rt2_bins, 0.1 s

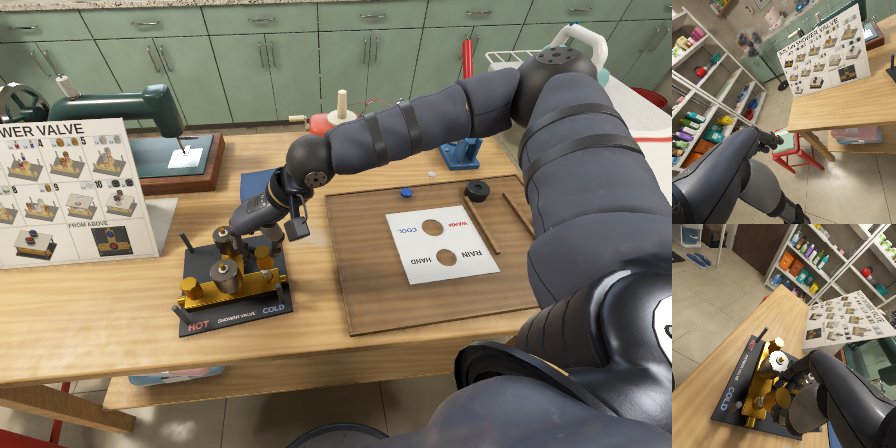R 468 -83 125, -1 0 -100, 47 88 0, 22, tips 14 27 124, 24 63 125, 5 65 125, -10 43 56, -22 42 51. L 292 467 314, 0 0 -100, -98 -18 0, 96, tips 15 12 123, 21 -106 124, 4 -106 125, -13 -107 122, -28 -104 102. Base. Head -30 50. Camera 117 -37 597, 56 -32 -77, -50 -87 0

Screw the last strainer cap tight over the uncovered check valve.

0 128 128 128 128 128 128 237 128 128 128 128 128 128 128 128 128 128 128 128 128 128 128 128 128 128 128 128 128 0 128 128 128 128 128 128 128 128 128 128 128 128 128 128 128 128 128 128 128 128
